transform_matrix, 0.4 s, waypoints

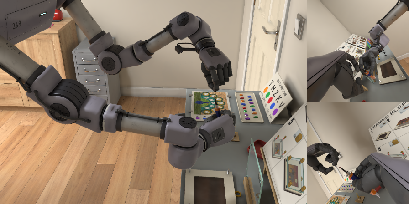R 638 72 193, -13 96 -26, 93 21 29, 8, tips 15 34 124, 21 58 125, 5 57 125, -12 43 56, -28 40 51. L 618 123 251, 25 -23 -94, -49 81 -33, 6, tips 16 -31 108, 22 -61 110, 5 -43 74, -11 -40 66, -27 -38 60. Base. Camera 705 -779 712, -27 83 -49, 96 29 -3
right matrix: -0.336 0.933 -0.130 0.638 0.206 0.207 0.956 0.072 0.919 0.295 -0.262 0.193; gripper: 0.008; thumb: 0.015 0.034 0.124; index: 0.021 0.058 0.125; middle: 0.005 0.057 0.125; ring: -0.012 0.043 0.056; little: -0.028 0.040 0.051
left matrix: -0.836 -0.487 0.254 0.618 -0.541 0.810 -0.228 0.123 -0.095 -0.328 -0.940 0.251; gripper: 0.006; thumb: 0.016 -0.031 0.108; index: 0.022 -0.061 0.110; middle: 0.005 -0.043 0.074; ring: -0.011 -0.040 0.066; little: -0.027 -0.038 0.060
base: 0.000 0.000 0.000

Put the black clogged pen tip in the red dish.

right matrix: -0.336 0.933 -0.130 0.637 0.206 0.207 0.956 0.072 0.919 0.295 -0.262 0.194; gripper: 0.000; thumb: 0.020 0.069 0.107; index: 0.020 0.042 0.118; middle: 0.005 0.035 0.111; ring: -0.012 0.042 0.056; little: -0.027 0.040 0.051
left matrix: -0.854 -0.441 0.276 0.620 -0.508 0.822 -0.258 0.094 -0.113 -0.360 -0.926 0.255; gripper: 0.007; index: 0.022 -0.061 0.109; middle: 0.005 -0.043 0.075; ring: -0.011 -0.040 0.067
base: 0.000 0.000 0.001
